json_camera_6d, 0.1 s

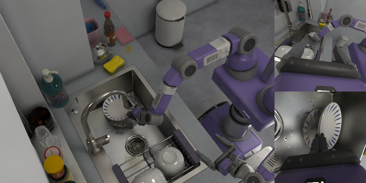R -41 126 1730, -54 -2 84, -55 -75 -36, 5. L 275 210 1225, -58 -45 68, 77 -56 29, 94. Camera 1634, -2 -53 -85
{"right": {"position": [-0.041, 0.126, 1.730], "rotation": [-0.640, 0.660, -0.394, -0.550, -0.751, -0.364], "gripper": 0.005}, "left": {"position": [0.275, 0.210, 1.225], "rotation": [-0.250, -0.693, -0.677, 0.775, -0.562, 0.290], "gripper": 0.094}}

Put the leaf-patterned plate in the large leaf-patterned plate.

{"right": {"position": [-0.036, 0.131, 1.747], "rotation": [-0.717, 0.597, -0.360, -0.493, -0.799, -0.344], "gripper": 0.000}, "left": {"position": [0.276, 0.210, 1.225], "rotation": [-0.249, -0.693, -0.677, 0.775, -0.562, 0.290], "gripper": 0.094}}
